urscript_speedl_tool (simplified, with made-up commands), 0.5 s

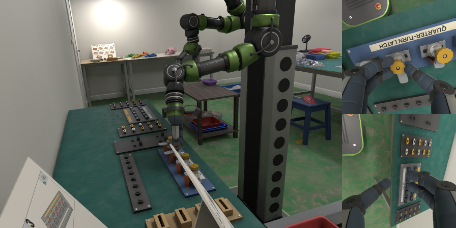R 52 201 1296, -42 88 -22, -78 -48 -40, 26, tips 0 -22 145, 12 21 147, -12 21 147. L -1 380 813, 1 100 2, -6 2 -100, 16, tips 0 17 145, 12 -17 146, -12 -16 146. Base. Camera 450, -2 31 95, 100 6 0

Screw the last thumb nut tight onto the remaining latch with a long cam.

right: speedl(in_tool([0.000, 0.000, 0.000, 0.00, 0.00, 0.00]), a=5)
right: rq_move(203)
right: set_thumb([0.000, 0.000, 0.000])
right: set_index([0.000, 0.000, 0.000])
right: set_middle([0.000, 0.000, 0.000])
left: speedl(in_tool([-0.004, -0.002, 0.000, 0.00, 0.03, 1.57]), a=5)
left: rq_move(252)
left: set_thumb([0.000, 0.000, 0.000])
left: set_index([0.000, 0.000, 0.000])
left: set_middle([0.000, 0.000, 0.000])
set_base([0.000, 0.000, 0.000])
